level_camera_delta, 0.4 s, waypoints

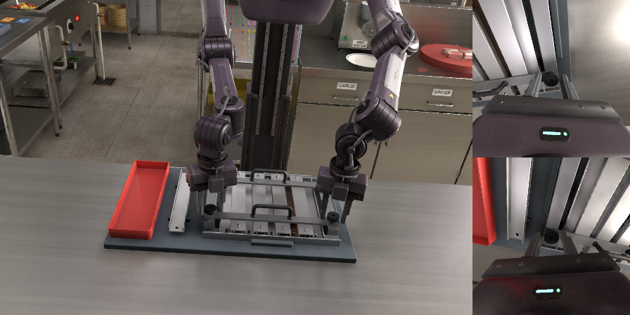R -18 672 854, 1 100 0, 95 -1 32, 39. L 283 672 850, 0 100 0, 96 0 -26, 39. Base. Camera 739, 3 52 85, 100 -7 0

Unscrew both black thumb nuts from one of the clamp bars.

R500501500500559501500 L500500500500560500500 B500500500
